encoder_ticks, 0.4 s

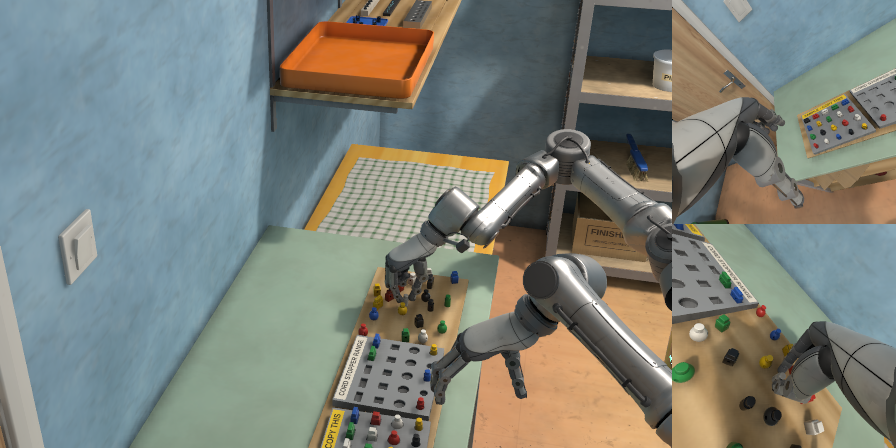R joints 66 86 -70 123 64 -53 52, 626 -344 35, -1 1 -100, 98 19 -1, 4, tips 16 34 134, 17 62 136, 7 47 80, -11 44 71. L joints 105 82 -67 106 -88 85 -131, 549 245 279, 0 0 -100, -100 0 0, 104, tips 9 10 133, 25 -112 135, 6 -113 135, -11 -113 131. Torso joints 501. Base. Camera 751 1284 1164, 2 -86 -50, -100 -2 1
2803,3030,1255,3444,2778,1446,2644,4,16,34,134,17,62,136,7,47,80,-11,44,71,3240,2982,1284,3254,1041,3019,560,104,9,10,133,25,-112,135,6,-113,135,-11,-113,131,501,0,0,2048

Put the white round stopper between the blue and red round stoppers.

2851,3038,1271,3446,2838,1408,2625,0,17,46,131,19,50,132,7,47,75,-11,44,67,3239,2982,1284,3254,1041,3018,561,104,9,10,133,25,-112,135,6,-113,135,-11,-113,131,501,0,0,2048
